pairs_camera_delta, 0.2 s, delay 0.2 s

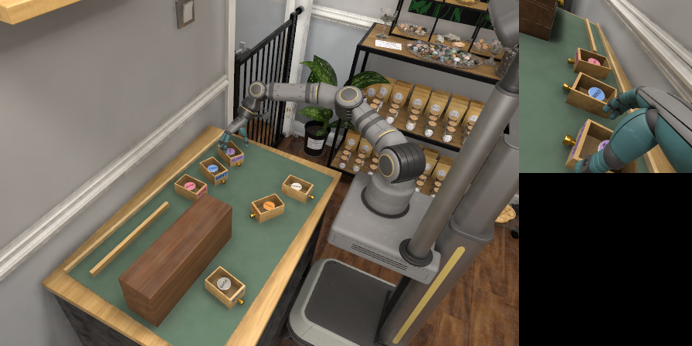R -86 -91 1362, 4 87 49, -91 23 -34, 70, tips 13 -2 105, 18 81 105, 3 80 106. Base. Camera 939, 7 -73 -68

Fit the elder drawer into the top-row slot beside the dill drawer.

position x=-2 y=+15 z=+14 rotation rx=+0.6 ry=-7.6 rz=-6.9 grip=-1 thumb thumb_x=+0 thumb_y=+0 thumb_z=+0 index index_x=+0 index_y=-1 index_z=+0 | base forward=+0 left=+0 turn_left=+0.0
